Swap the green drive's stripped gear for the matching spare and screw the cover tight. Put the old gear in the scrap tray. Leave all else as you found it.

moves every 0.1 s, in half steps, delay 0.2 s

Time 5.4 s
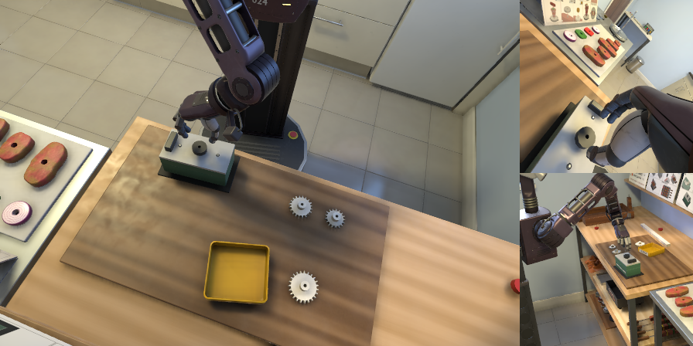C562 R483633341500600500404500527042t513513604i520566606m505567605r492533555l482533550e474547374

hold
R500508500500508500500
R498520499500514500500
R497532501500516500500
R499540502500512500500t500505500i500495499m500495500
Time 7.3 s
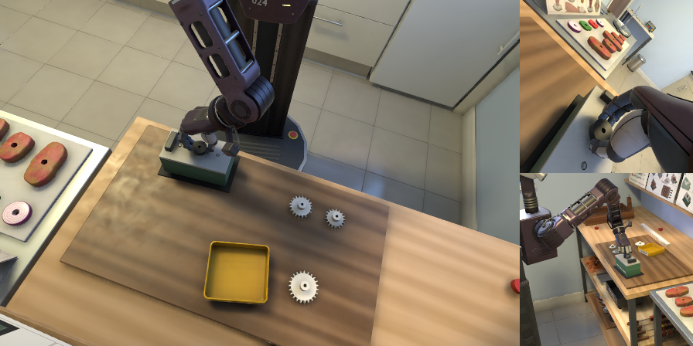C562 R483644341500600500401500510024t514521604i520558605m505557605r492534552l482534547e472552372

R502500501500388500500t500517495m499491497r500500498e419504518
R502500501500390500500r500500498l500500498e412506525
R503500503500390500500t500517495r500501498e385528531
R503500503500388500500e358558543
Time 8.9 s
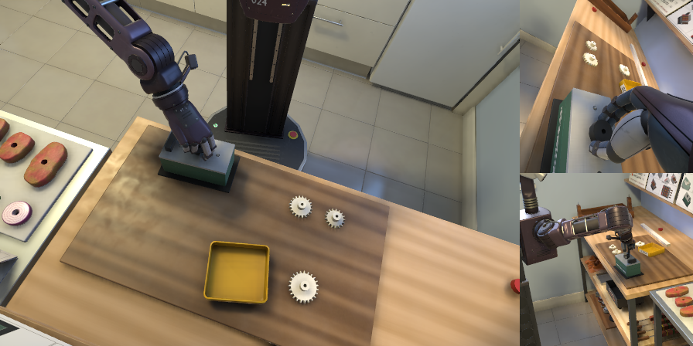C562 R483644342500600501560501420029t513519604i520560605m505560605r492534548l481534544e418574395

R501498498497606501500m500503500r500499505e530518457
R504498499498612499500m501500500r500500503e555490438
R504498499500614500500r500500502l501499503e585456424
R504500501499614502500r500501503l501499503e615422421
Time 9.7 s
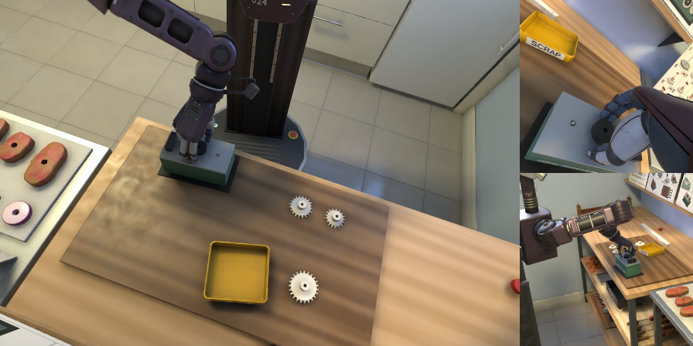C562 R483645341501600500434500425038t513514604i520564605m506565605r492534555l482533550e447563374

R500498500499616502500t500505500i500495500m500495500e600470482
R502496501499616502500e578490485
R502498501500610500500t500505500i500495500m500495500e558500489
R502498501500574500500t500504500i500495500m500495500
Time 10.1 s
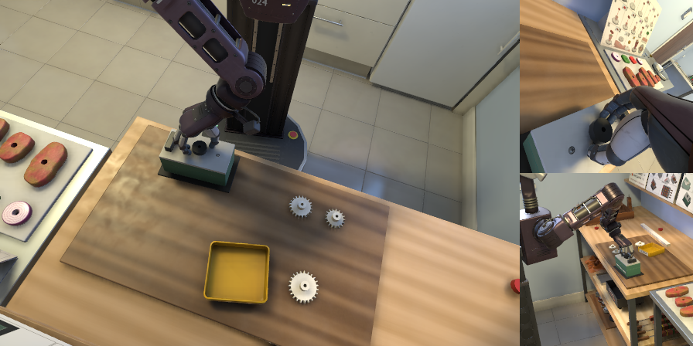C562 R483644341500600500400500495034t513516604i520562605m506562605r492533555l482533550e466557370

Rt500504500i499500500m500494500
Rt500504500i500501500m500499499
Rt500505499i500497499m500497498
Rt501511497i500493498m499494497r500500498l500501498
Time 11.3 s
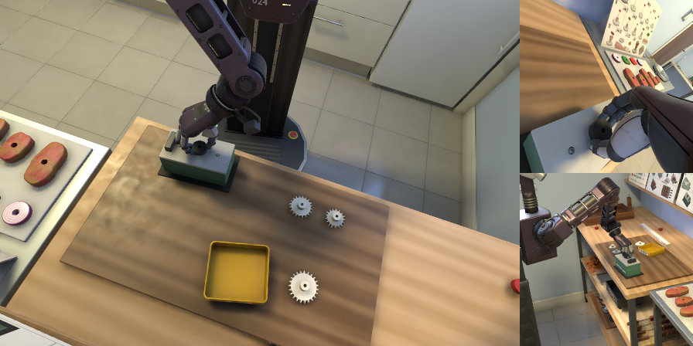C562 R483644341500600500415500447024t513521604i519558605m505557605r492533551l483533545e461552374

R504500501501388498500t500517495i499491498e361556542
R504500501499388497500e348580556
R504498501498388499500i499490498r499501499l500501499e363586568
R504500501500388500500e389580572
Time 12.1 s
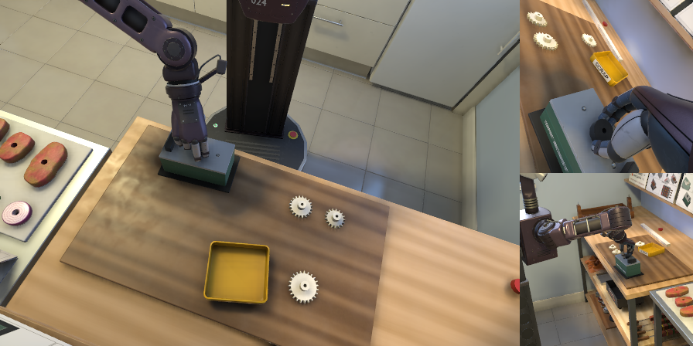C562 R483644341500600501540501408024t511522604i520558605m504558605r491534548l482535543e420572393

R503498499498464499500t500499500i500501500m500501500r500499500
R504500501500502500500t500498500i500503500m500503500r500499500e491524503
R503502503501542503500t499497500i500505500m500505500e479552508
R501502503499570502500t500495500i500505500m500507500r500500502l500499501e482566503
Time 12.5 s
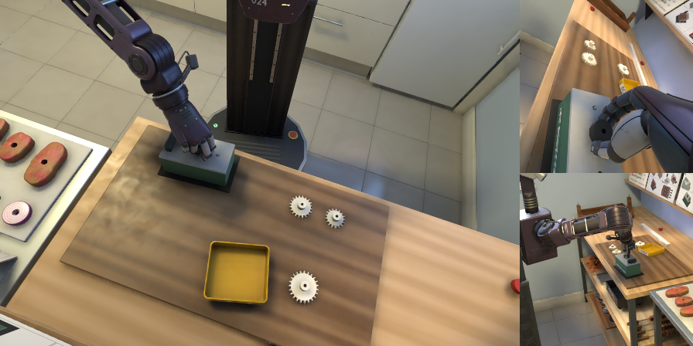C562 R483644341500600500570500428027t512519604i520559605m504558605r492534548l482535543e420570394

R500498500497588501500t501495500i500504500r500501504l500499503
R503496499498602499500t501497500m501502500
R504498499498610499500t501499500r500499503l500499505e548498442
R504500499500614500500r500499503e581462425
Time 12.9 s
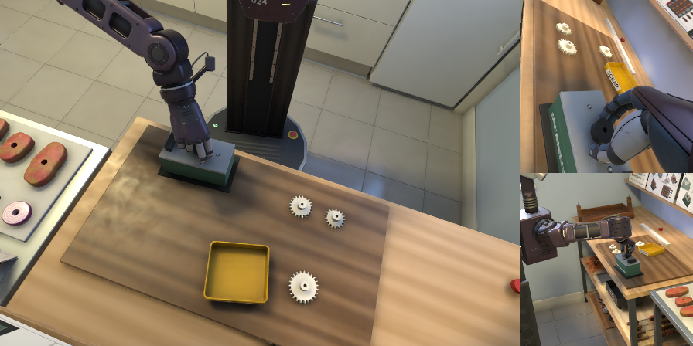C562 R483644341500600501528501404038t511514604i520564605m504565605r492534550l482534545e420580391

R504500499499614502500t501500500l500499503e605424422
R502498501499614502500e631404431
R499496502499614504500r500500501l501500501e637406447
R497496501501614503500r500500501e632426462
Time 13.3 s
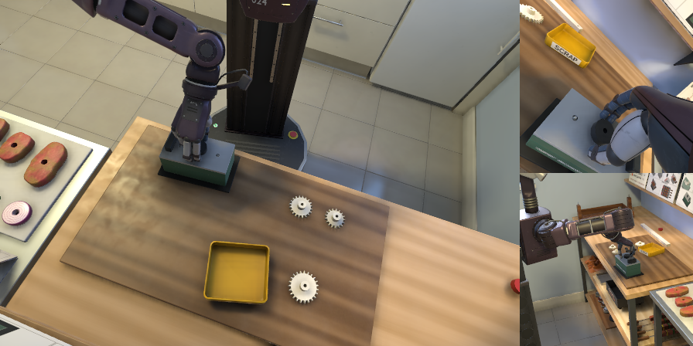C562 R483645341501600500452501412038t512514604i520564605m505565605r492533554l482533549e439568377

R499498502501614503500e622446474
R500498500501614503500t500502500i500498500m500498500r500501501e602466482
R502498501499614502500t500505500i500495500m500495500e580488486
R502498501500614500500m500495500e562500488
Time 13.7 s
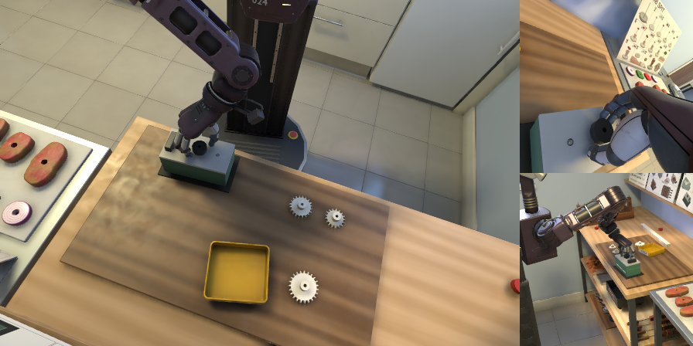C562 R483645341500600500404500471038t513514604i520564605m505565605r492533555l482533550e462557371

R502498501500582500500t500504500i500495500m500495500e542500492
R502498501500540500500t500504500i500495500m500495500
Rt500504500i500495500m500499500
Rt500501500i501500500
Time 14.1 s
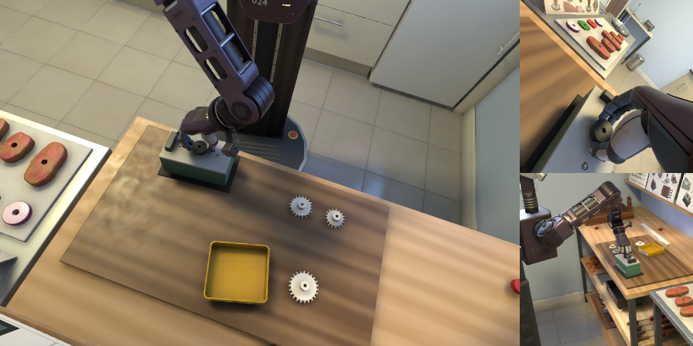C562 R483644341500600500407500537028t513519604i520559605m505559606r492534555l482533550e471557369

Rt500505499i500498499m500497499
Rt501512497i499494498m500493498r500500498l500500498
Rt501516496i498492498m500491497
R501498503500470500500r500500497
R501498503500428500500t501516496i499491498m499491497l501500498
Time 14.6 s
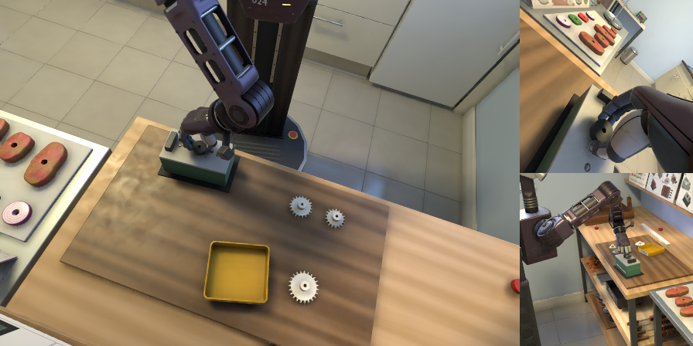C562 R483644341500600500407500537025t513521604i520558605m506558605r492534554l482533549e471557369

R501498503500398500500r500500498
R503498503500388500500t501517495r500500498l501500498e462476519
R501498503500388500500t500518495r500500498l500500498e435492519
R502498501500390500500r500500498l500500498e422498521
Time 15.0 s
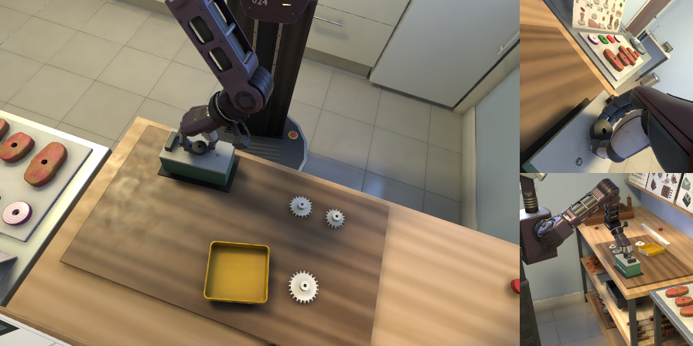C562 R483644341500600500401500487024t514520604i520557605m505557605r492534552l483533547e467552372

R501498503500388500500r500500498l500500498e408508525
R503500503500388500500e378534533
R503500503501388498500e353564546
R502500501501390498500t500517495r500501498l500501499e348586561
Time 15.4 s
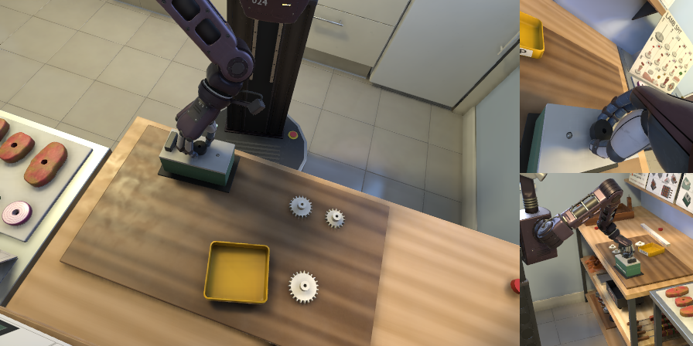C562 R483644341500600500438500421024t514521604i520557605m505557605r492534549l483533544e449554377

R502500501500390500500e369586569
R500500500498390499500e395576574
R500500500498396499500e428552561
R499500502500406500500r499501499l500501500
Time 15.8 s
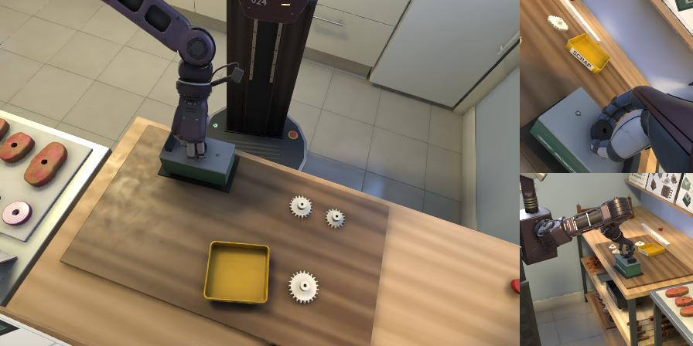C562 R483644341500600501519501402024t513521604i520557605m505558605r492535548l482534543e424570389

R502500501500420500500t500514496i499493498m500493497r499501500
R503500499498444499500t500505499i500497499m500497499r500501500e503478503
R503498499498474499500t500499500i500501500m500501500r501499500l500499500
R502500501502514501500t500498500i500504500m500504500e488528505
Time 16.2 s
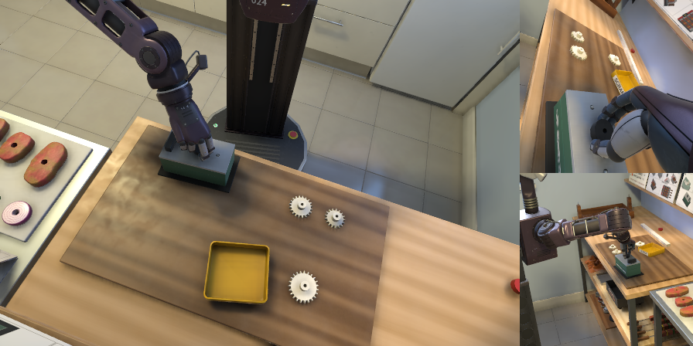C562 R483644341500600500565500424024t513520604i520556605m505557605r491535547l482535543e420569394

R503502503502552501500t500496500i500506500m500506500e479560508
R500500500499576502500t500495500i500507500m500506500r500499502l500500501
R501498498497592501500t500496500r499499505l500499504
R503498499497606501500
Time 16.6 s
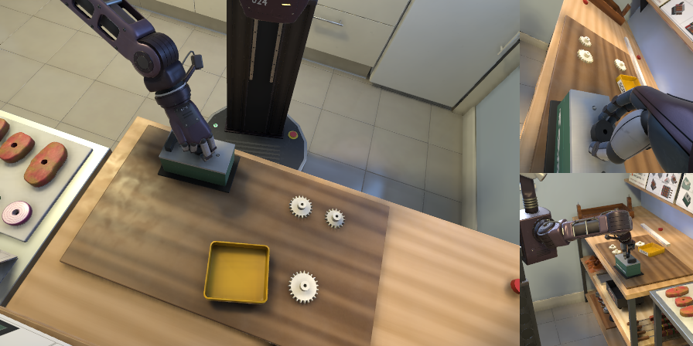C562 R483645342500600501553501415032t513517604i520561605m505562605r493534547l482534543e418577394

R504498499498612499500m501500500e555494438
R504498501500614500500m501500500r500500502e584454426
R504500501500614500500r500500502l501500501e615418423
R502500501499614502500l501500501e634402434
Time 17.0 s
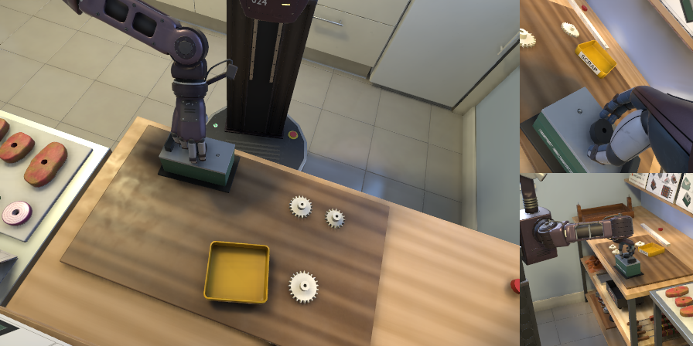C562 R483644341501600500484500401039t513514604i520565605m505565605r492533552l482533547e428576383

R500498500501614504500r500500502l501500501e635412451
R497496501501616504500l500500502e629434465
R499498504501614503500e621450477
R499498502499614502500t500505500i500495500m500495500r500501501e595472484
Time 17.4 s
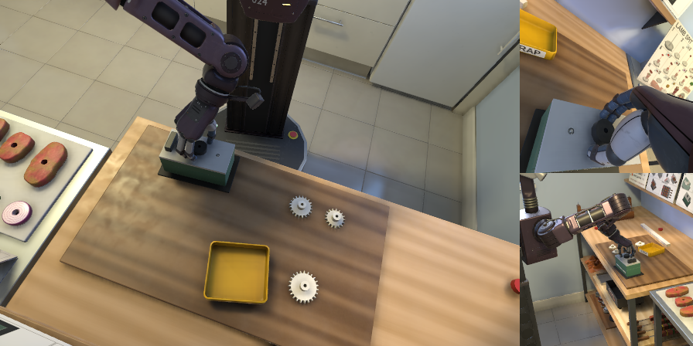C562 R483645341501600500419501442039t513514604i520565605m506565605r492533554l482533548e453560372

R502496501499616502500e574492486
R504496501500608500500t500505500i500495500m500495500e556502488
R504498501500570500500t500504500i500495500m500495500
Rt500504500m500495500
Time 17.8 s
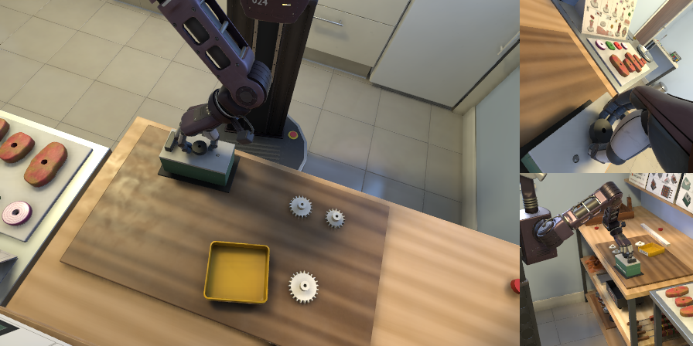C562 R483644341500600500401500517031t513518605i520561605m506560605r492534556l482533550e469557370

Rt500504500i499500500m500499500
Rt500503499i499498499m500498499
R504500501t501510498i499495499m499495498r500500498l500500499
R501500503500478500500t501516496i499491498m499490497l501500498e505488506
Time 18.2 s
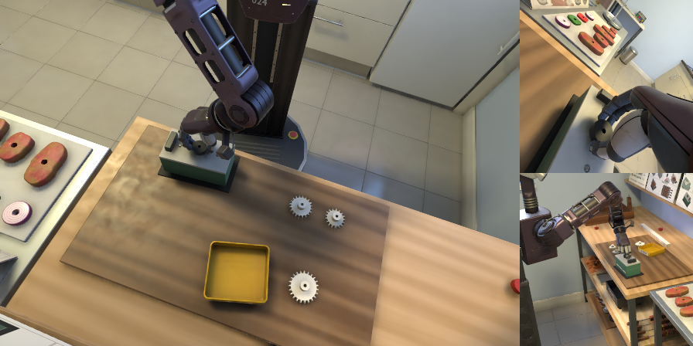C562 R483644341500600500407500537028t513520605i520559605m506560606r492534556l482533550e471557369

R501500503500436500500t501517495i499490498m499490496r500500497
R501498503500402500500t501517495i499490498m500490497l501500498
R501498503502388501500r500500498l500500498e463476518
R501498503502390501500r500500498l500500498e438492516
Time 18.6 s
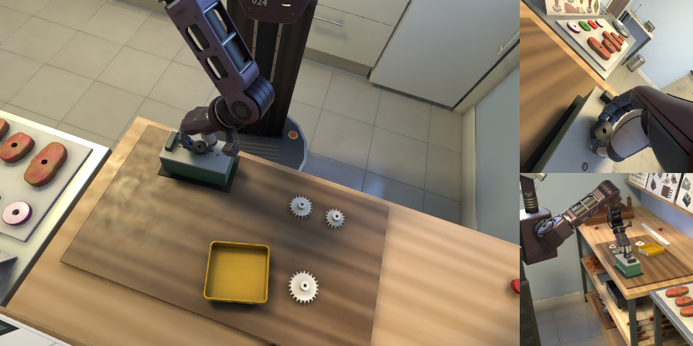C562 R483644341500600500401500510024t514522604i520558605m505558605r492534553l483533548e470553371

R502500501500390500500t499517495r500500498l500500498e422498519
R502500501499390497500e414502525
R503500503501388498500t498518495r500500498l500501498e385528533
R503500503500390500500e356560542
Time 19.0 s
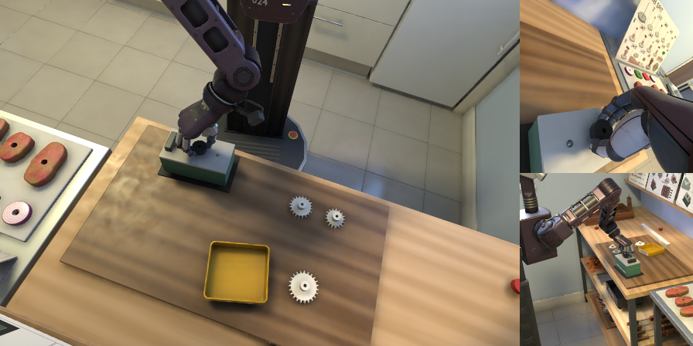C562 R483644341500600500428500430024t514521604i520557605m505558605r492534551l482533545e456552375

R501500503500388500500e350582557
R501500503500390500500t500517495r500501498l500501499e365586568
R502500501500388500500e387582573
R500500500501394498500e419562564
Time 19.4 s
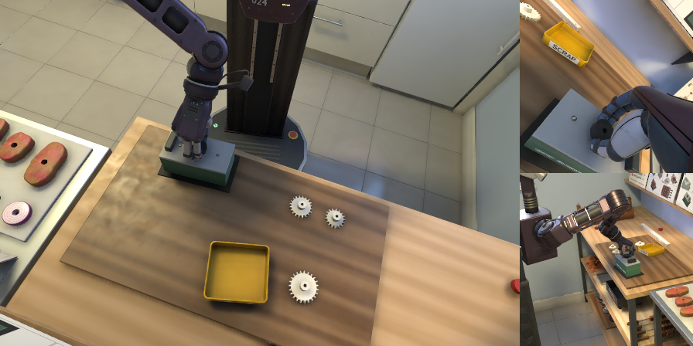C562 R483644341499600501497501400024t513522604i520557605m505558606r492534549l482534544e429565385

R500500500501406498500
R502502501501418498500t500515496i499493498m500491497r499501499
R503500499498440499500t500507498i499497499m500496499r500501500
R501500498498468499500t500499500i500501500m500501500r500499500e499492504
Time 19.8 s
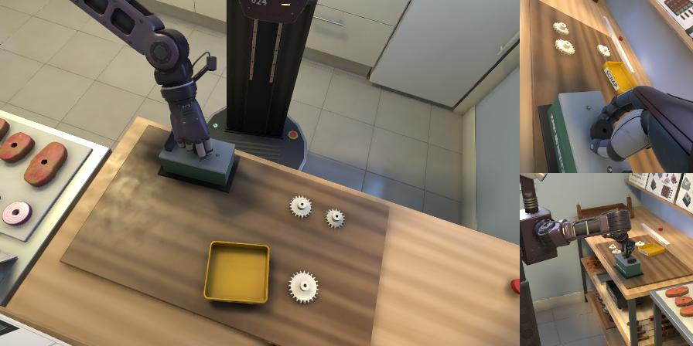C562 R483644341499600501554501416024t513522604i520557605m505558605r492535548l482534543e420570394

R502500501500508500500t500498500i500503500m500503500r500499500e487524506
R501502503502546501500t499497500i500505500m500505500e481556507
R502500501500572500500t500494500i500507500m500507500r500500502l500499502e482562503
R501498498497590501500m500505500r500500505l500499504
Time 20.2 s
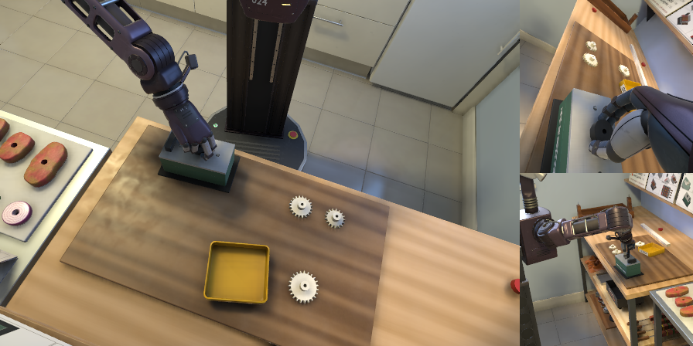C562 R483644341500600500565500424028t513519605i520559605m505560605r492534548l482534543e418574395

R501498498497602501500t500497500i500503500m500502500r500500504e530518459
R504498499500612500500e555494438
R504500499500614500500r500500502l500500501e578460426
R504500501499614502500l500500501e606426423
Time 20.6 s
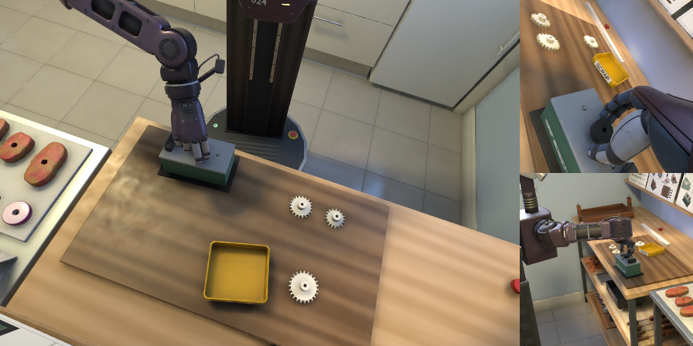C562 R483644341500600500507500400039t513514605i520565605m505565605r492534552l482533547e423579388

R502498501499614502500r500500502l500500501e633402431
R499498502499614502500r500500502l500500501e638408448
R497496501501616504500l500500501e632428462
R499498502501614503500e621448476
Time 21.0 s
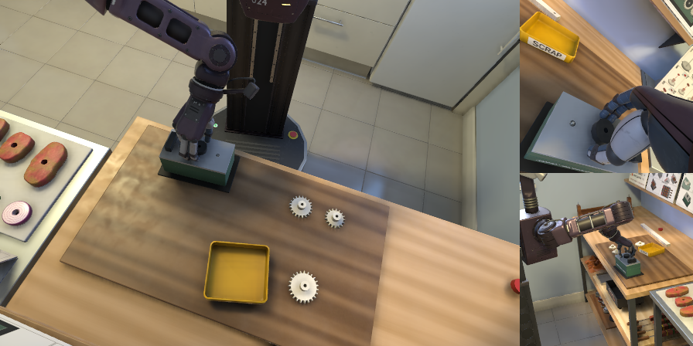C562 R483645341501600500435501424039t513514605i520565605m505565605r492534554l482533548e446563374

R500498500501616503500t500504500i500497500m500496500r500500501l501499502e602468482
R502496501499614502500t500505500i500495500m500495500e580488486
R502496501500610500500t500505500m500495500e561500488
R502498501500578500500t500505500i500495500m500494500
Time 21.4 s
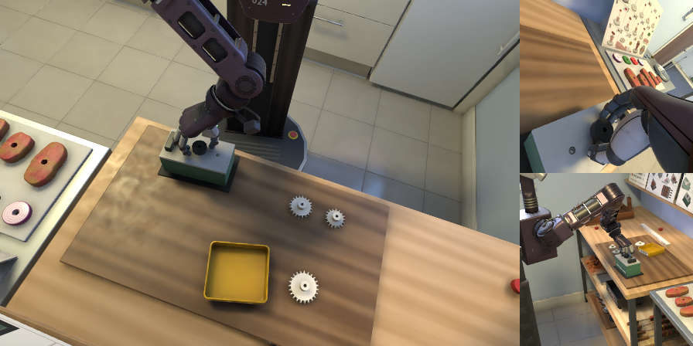C562 R483644341500600500400500493036t513516605i520563605m505563605r492534555l482533550e466557370

R502498501500536500500t500504500i500495500m500495500e518502497
Rt500504500i500495500m500499500
R503498503500500500500t501505499i499499500m500497499
Rt501512497i499496499m500494498r500500498l500500498
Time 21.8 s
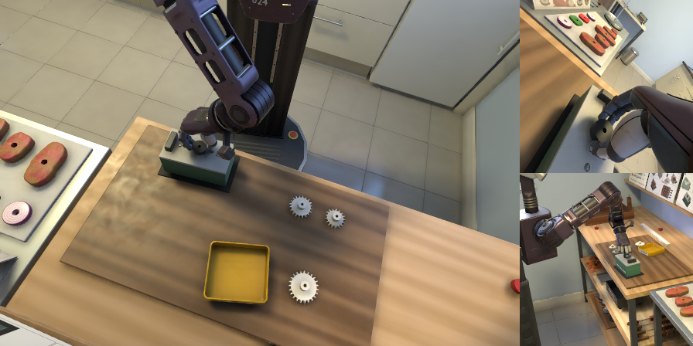C562 R483644341500600500407500537027t512519605i520558605m505559606r492534556l482532550e471557369

Rt502514496i499494498m500492497
Rt501512497m500493497r500500497l501500498
Rt501513497i499493498m500492497l501500498
R501500503r500500498
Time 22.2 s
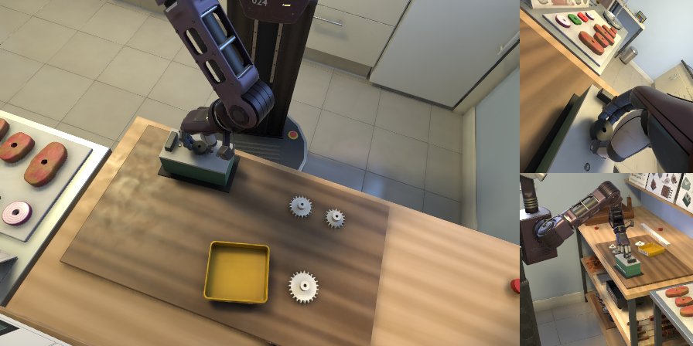C562 R483644341500600500407500537025t512521604i520558605m506558605r492534552l483532547e471557369

Rr500500498l500500498
hold
R501498503t502513497r500500498l500500498
hold
Rm499493498r500500498l500501498
R501498503500484500500
R501498503500444500500r500501498
R501498503500410500500
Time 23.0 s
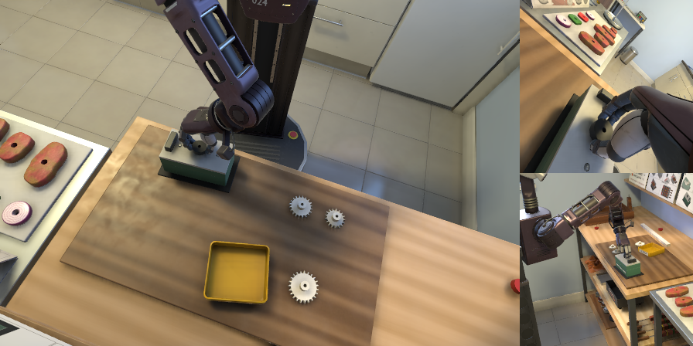C562 R483644341500600500407500536025t513521604i520558605m505558605r492534550l482533544e471557369

R501498503500390500500t500515496l500501499e469474517
R501500503500388500500t500516495i499492498m500493497r499501499e446484518
R502500501500388500500t500518495i499491498m500492498e427496519
R502498501500388500500t499519494m500491497l500501500
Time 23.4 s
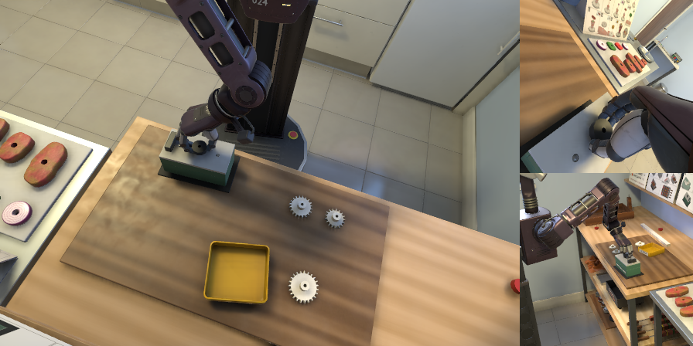C562 R483644341500600500403500476024t514521604i520558605m505557605r492535548l482534543e465552373

R502498501500388500500i499490498r500501499e392522531
R504500501500390500500e361554540
R502500501499390497500e344582555
R502500501499390497500e361586567
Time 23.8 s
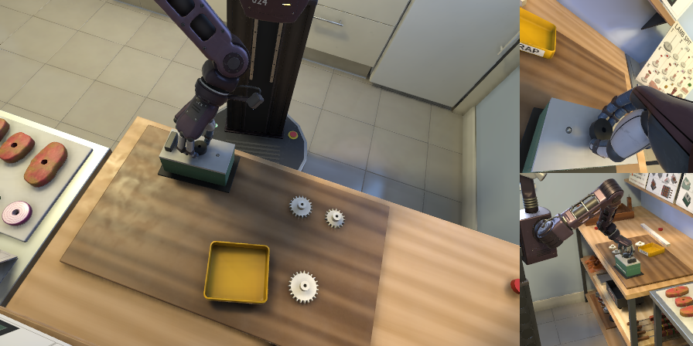C562 R483644341499600501448501415024t513522604i520558605m504557606r491536547l482535543e444556379

R502500501500388500500e382582574
R502500501500392500500e414564567
R501500503500404500500
R501500503500414500500e487488521
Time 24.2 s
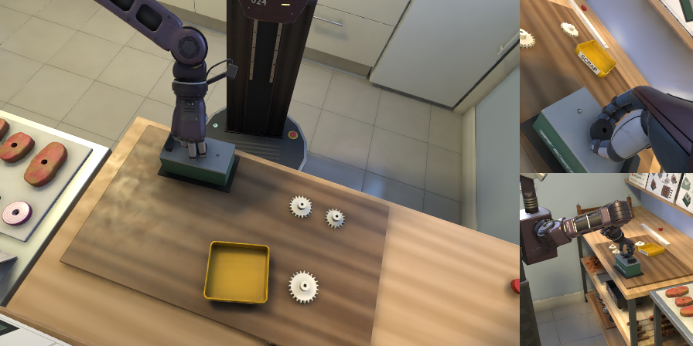C562 R483644341500600501521501402024t512522604i520558605m504557605r492536547l482535543e421571392

R502500501498432499500t501509498i499495499m500495499
R502498501498460499500t501500500i500499500m500499500
R504500501500498500500t500498500i500502500m500502500e492514504
R503502503501540503500t499496500i500504500m500504500e481550507
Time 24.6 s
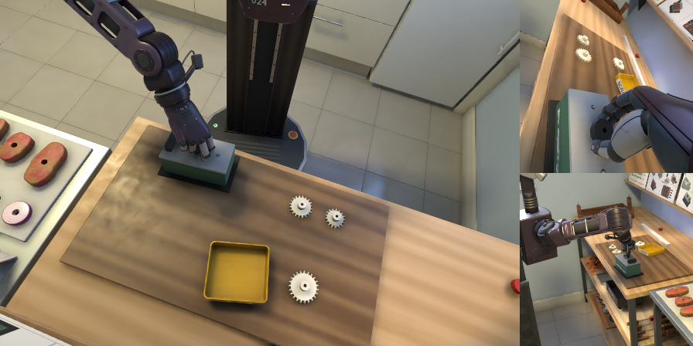C562 R483644341500600500568500427025t512521604i520558605m504558606r492536547l482535543e420569394

R501500503501568503500t500494500i500507500m500508500r500500501l500500501e480566504
R500498500497590501500r500497503l500500503
R503498499497604501500t501497500i500503500m501503500r500499504l500499503e525524462
R504498499498612499500r500499503l501498505e550496440
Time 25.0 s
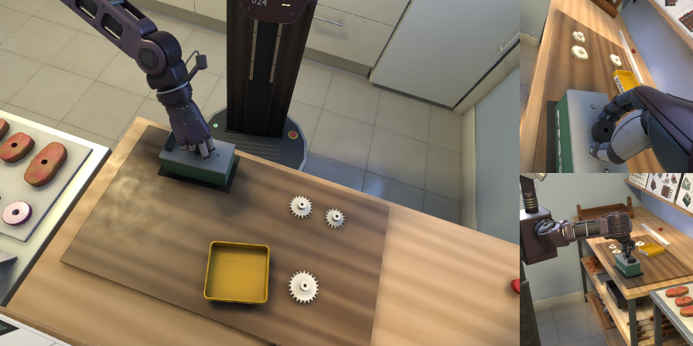C562 R483644342500600501544501410036t512516604i520563606m504564606r492536548l482535543e418579394

R504498499498614499500r500501504l501498503e578462426
R504498499499614502500e605428422
R503498499499614504500l500500501e632404429
R500498500501614504500r500500502l500500502e639406446
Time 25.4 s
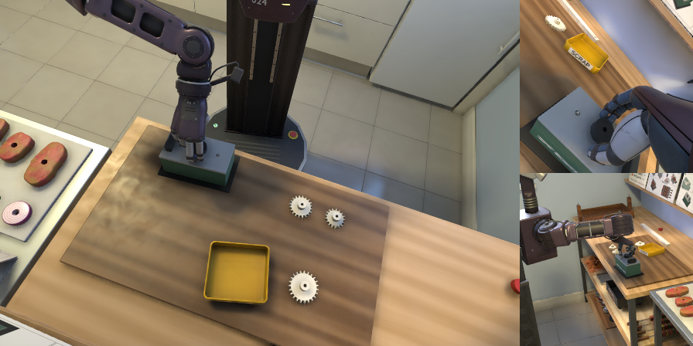C562 R483644341501600500461501408039t512514604i520565606m505565606r492535553l482533548e432573381

R497496501501614503500e632428462
R497496501501614503500e619444475
R499498502499616502500t500502500i499497499m500497499r500499501e607464481
R502498501499616502500t500505500i499494499m500494499e580488486
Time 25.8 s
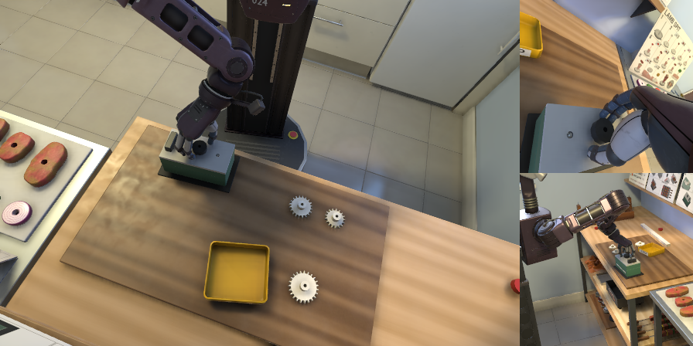C562 R483644341501600500412501453039t512514604i520565606m505565606r492535555l482533550e457558372

R502498501499612502500i500495500e561500488
R502498501500582500500t500505500i500496500m500495500e542502492
R504498501500540500500t500501500i500496500m500496500
Rt500499500i500495500m500496500
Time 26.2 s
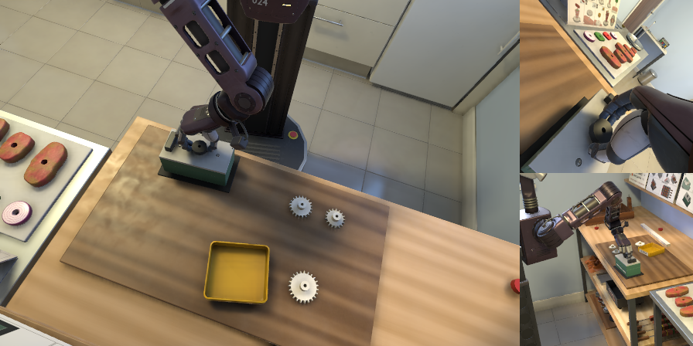C562 R483644341500600500404500529030t512517604i520560605m505560605r492534556l482533550e470557369

R501498503t500503500i500499500m500498500
Rt501511498i499496499m500496498r500500498l500500498
R504498501500486500500t502518496i499493498m500493497
R501498503500448500500t502517495i499492498m500492497r500500497l501500498
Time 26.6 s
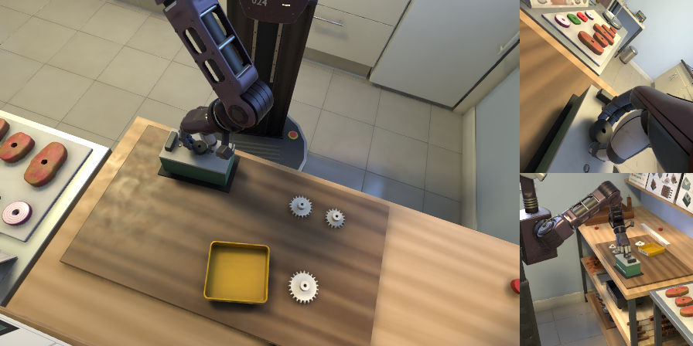C562 R483644341500600500407500537027t512518605i520558605m505558605r492534555l482533550e471557369

R501498503500412500500t501517495i499490497m500490497l501501498
R501498503500392500500r500500498e471472518
R501498503500388500500t500517495r500500498l500500498e448484517
R502498501500390500500i499491498m499491497r500500498l500500498e427496519
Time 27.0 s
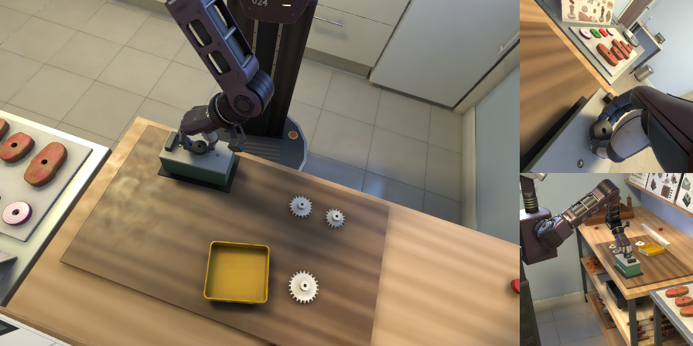C562 R483644341500600500401500487024t514521604i520557605m506557605r492534552l483534547e468553372

R502498501500390500500
R503498503500390500500t499518495r500500498l500500498e396518530
R503498503500388500500e361550540
R504500501499388497500e346578554
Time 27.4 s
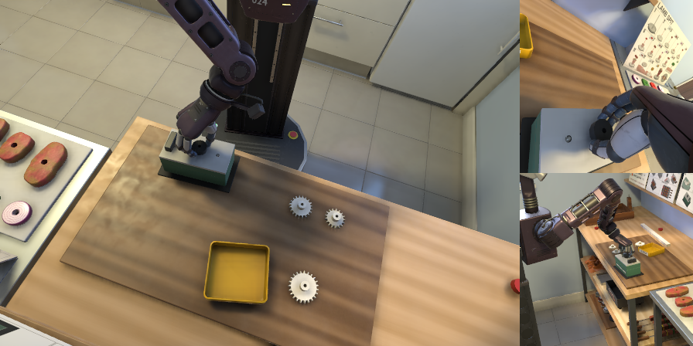C562 R483644341500600501431500428024t514521604i520557605m505557605r492534550l482534545e453553376

R501498503499388497500t500516495r500501498l500501499e357586568
R501498503500390500500e380584573
R502500501500392500500e409572568
R501500503501404498500
